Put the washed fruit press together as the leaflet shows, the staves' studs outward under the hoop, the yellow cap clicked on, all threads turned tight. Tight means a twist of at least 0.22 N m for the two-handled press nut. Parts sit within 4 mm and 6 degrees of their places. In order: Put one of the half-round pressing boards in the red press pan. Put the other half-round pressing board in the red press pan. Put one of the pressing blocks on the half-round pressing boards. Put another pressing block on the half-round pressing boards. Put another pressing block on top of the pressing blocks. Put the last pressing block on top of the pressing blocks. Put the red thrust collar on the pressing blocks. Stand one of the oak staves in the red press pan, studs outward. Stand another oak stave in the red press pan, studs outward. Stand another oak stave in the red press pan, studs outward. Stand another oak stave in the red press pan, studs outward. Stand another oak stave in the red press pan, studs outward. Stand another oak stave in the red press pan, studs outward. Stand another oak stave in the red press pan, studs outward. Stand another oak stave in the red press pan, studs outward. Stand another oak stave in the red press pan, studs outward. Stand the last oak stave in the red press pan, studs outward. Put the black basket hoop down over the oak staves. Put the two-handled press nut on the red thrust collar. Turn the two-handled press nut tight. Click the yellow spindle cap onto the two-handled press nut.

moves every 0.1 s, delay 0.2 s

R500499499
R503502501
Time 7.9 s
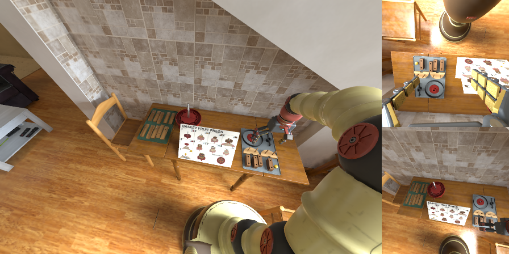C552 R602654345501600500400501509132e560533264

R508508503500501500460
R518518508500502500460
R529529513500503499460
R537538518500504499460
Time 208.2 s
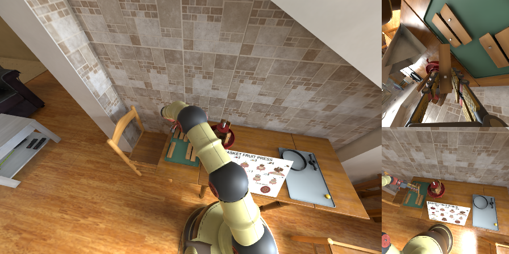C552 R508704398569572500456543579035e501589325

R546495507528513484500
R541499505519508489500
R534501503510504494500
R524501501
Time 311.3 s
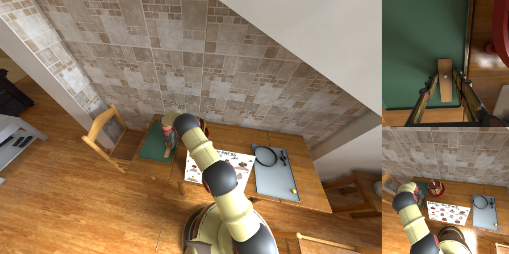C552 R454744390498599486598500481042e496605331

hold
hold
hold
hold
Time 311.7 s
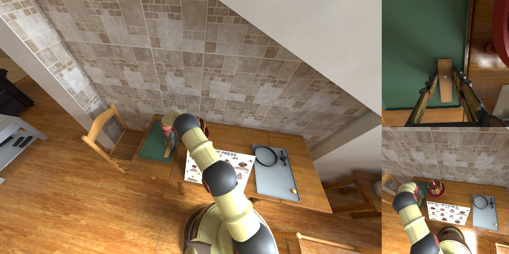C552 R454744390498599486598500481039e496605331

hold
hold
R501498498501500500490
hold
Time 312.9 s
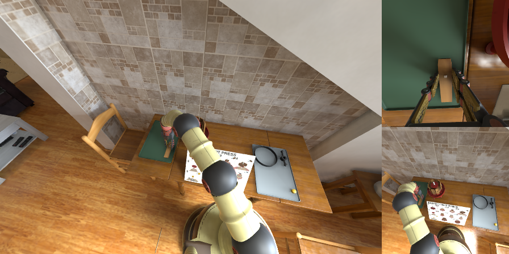C552 R454744390498599486598500481035e496605331

R500492498
R501484498499503500500
R502470497496511500500
R505460496492520501500
R510454495487530500500
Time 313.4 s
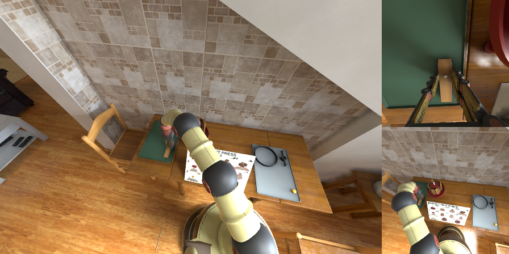C552 R454741389498599486598499479035e496603330

R515453493483537500500
R520453493481540499500
R525454492480541498500
R529455493479541497500
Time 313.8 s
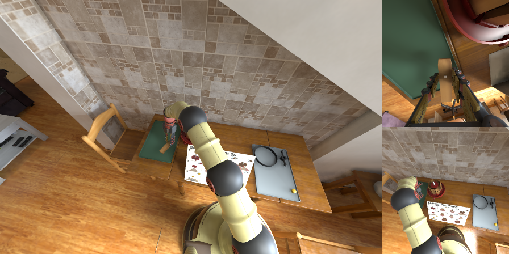C552 R457724388488595473581493442035e504593331

R533456493479541496500
R537459494478540496500
R539461495477539496500
R541463495476539496500
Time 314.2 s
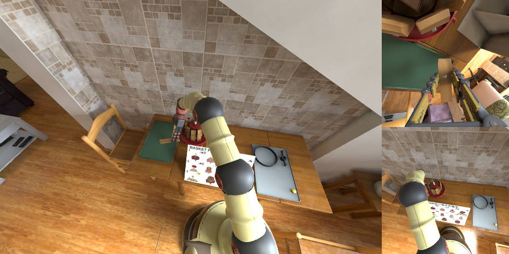C552 R469705385470586459532469411035e518583331

R543465495475538496500
R544468495474538497500
R544471496474538498500
R544473497473537499500
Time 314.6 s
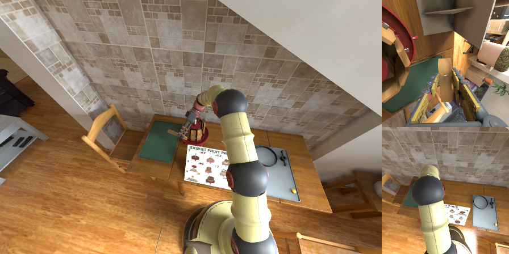C552 R486690383448573456478439424035e535575330

R544476498473536500500
R543480499472535502500
R542484499471535503500
R540488500471534504500
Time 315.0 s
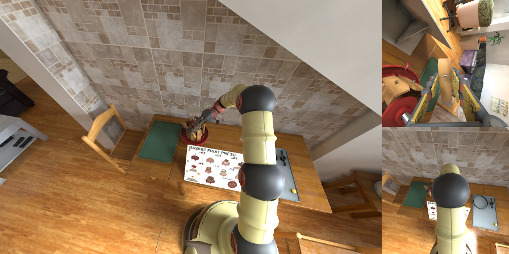C552 R504679382426558466447419476035e552569326

R537492502471534506500
R534498504471533508500
R531504505470532510500
R527511508470531512500
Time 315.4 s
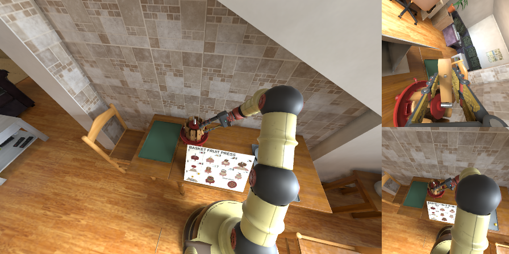C552 R521674383410542488457420541035e567567322

R522517511470530513500
R515525514471529515500
R509532517472527516500
R502536518474524516500
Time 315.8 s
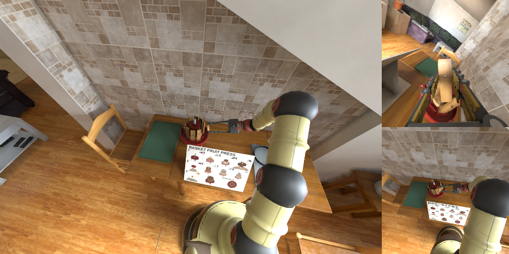C552 R533679387405527516499446584035e578572322

R498536518478520515500
R493530515484515511500
R488523513489510507500
R483513512494505503500
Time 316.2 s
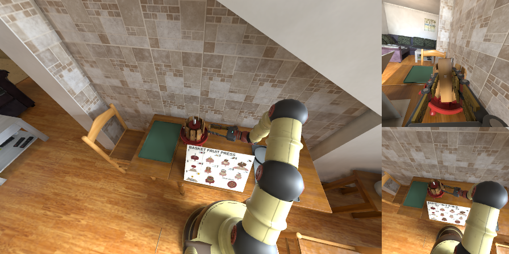C552 R535694395410516541540486591035e583586329

R481508511498502501500
R483503508500501500500
R489501504
R495499501
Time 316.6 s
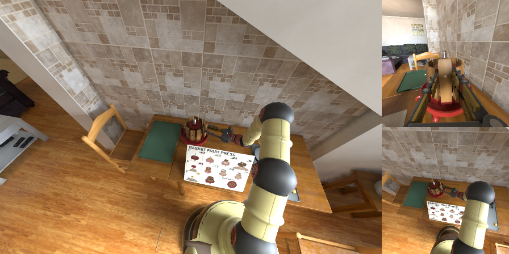C552 R530701401414514548549500587035e579592334

hold
hold
hold
hold
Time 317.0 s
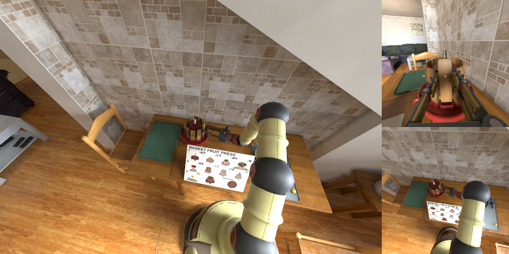C552 R527702402414514549549500587035e576593335

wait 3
R499498499
hold
Re502503508
hold
hold
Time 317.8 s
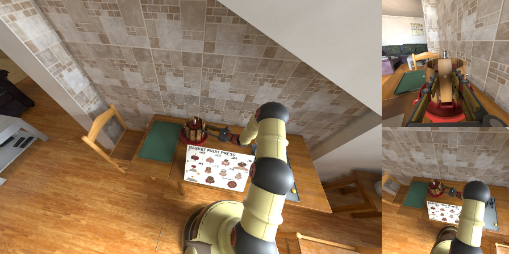C552 R526702402414514549549500587035e576593335

hold
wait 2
R500500499
R500502500
R500502500
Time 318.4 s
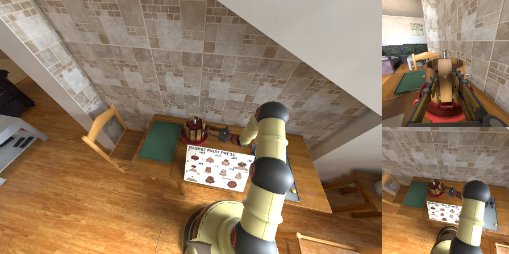C552 R527702403414514549549500587035e576593335

R500502499
R500501498
R500502498
R500503499
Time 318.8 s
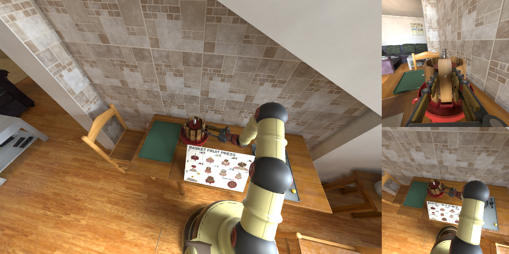C552 R526704403414514549549500587035e576594336

R500504499
R500503499
R501502499
hold
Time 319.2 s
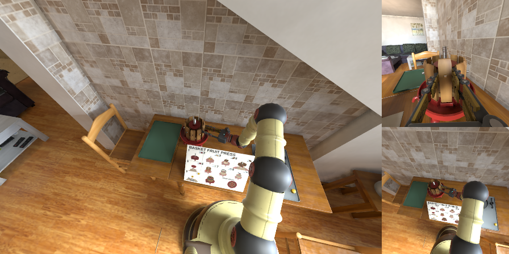C552 R526706403414514549549500587035e577596336

hold
R500498499
hold
R500499499
R500502499
R500506499
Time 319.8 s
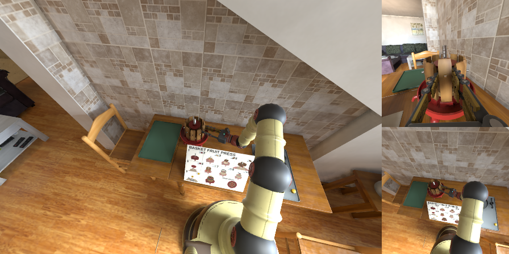C552 R526707403414514549549500587035e577597337

R500508499
R500508499500500500510
R500504499500500500507
hold
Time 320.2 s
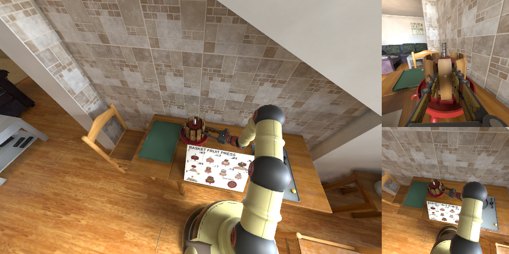C552 R526709403414514549549500587035e577600338

hold
hold
hold
hold
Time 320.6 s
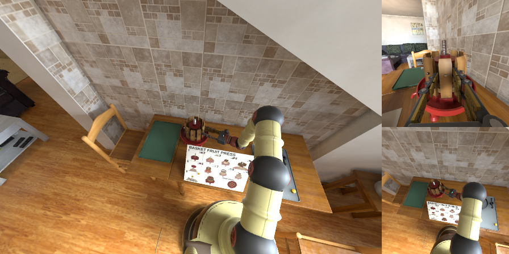C552 R526711403414514549549500587042e577601338

hold
hold
hold
hold
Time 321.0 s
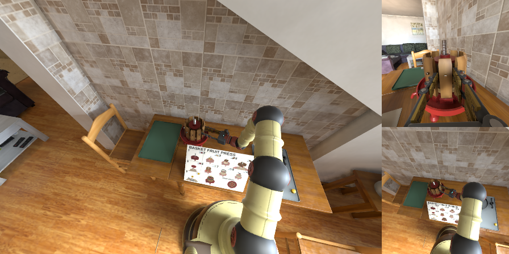C552 R526711403414514549549500587042e577601338

hold
R504497497
R510497494
R520496488503497497500
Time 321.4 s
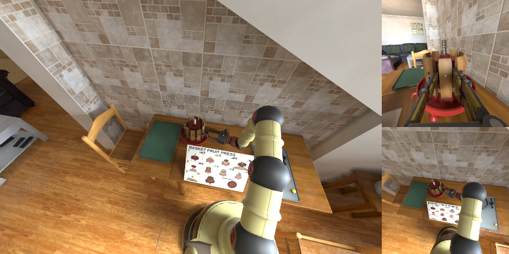C552 R526711403414514549549500587042e577601338

R528495482507493492484
R537496478513487486500
R543499476518480480500
R547503475521475477500
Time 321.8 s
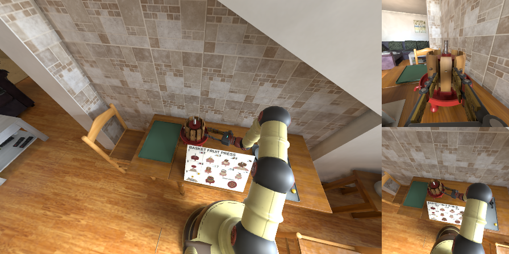C552 R534710398413517545545493589042e583599335

R548507474521473475500
R549510474522472476500
R549511475522471476500
R549513476521469477500
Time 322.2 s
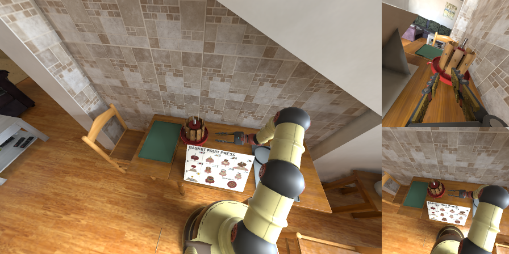C552 R554712388409535523506457590029e594594329

R549513477520468478500
R549514476520468478500
R550514476520467479500
R550513476519466479500
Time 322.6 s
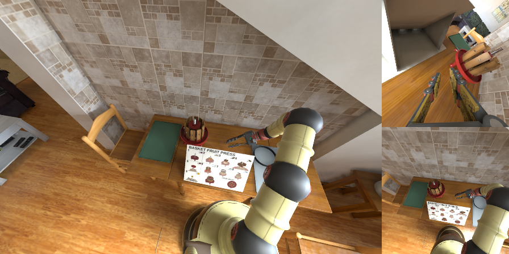C552 R575718378420560500454438563026e599591325

R550514477518466480500
R550513478518465480500
R550513477517464480500
R551511477516464480500
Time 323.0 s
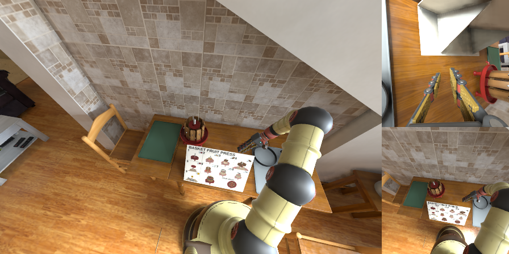C552 R597724368444582488417446513026e600585320

R550511477516465480500
R548511478515466480500
R544509480512469481500
R533506485509477485500
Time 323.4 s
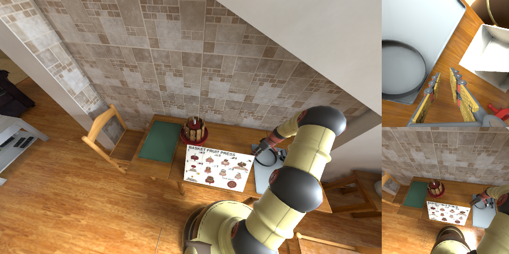C552 R620731359476596490414474456026e600579314

R520503491505485490500
R508501495502492494500
hold
hold
